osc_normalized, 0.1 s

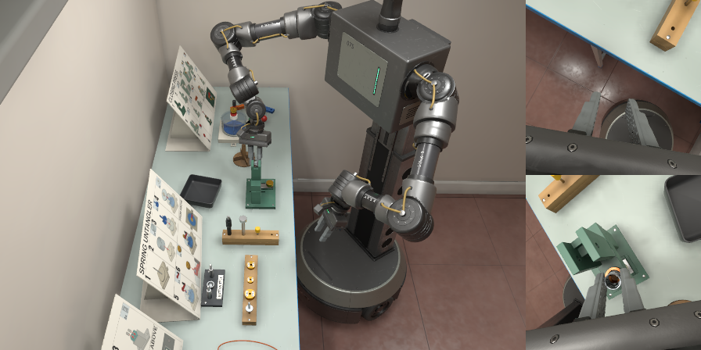R 430 -163 150, 19 32 -93, 61 -78 -14, 20. L 389 204 94, 34 -9 -94, -27 -96 0, 36. Base. Camera 1102 979 1404, -37 -60 -71, -85 52 1

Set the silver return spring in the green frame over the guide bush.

[-0.003, -0.001, -0.003, -0.009, -0.002, 0.000, 0.73, 0.000, 0.000, 0.000, 0.000, 0.000, 0.000, 0.35, 0.000, 0.000, 0.000]
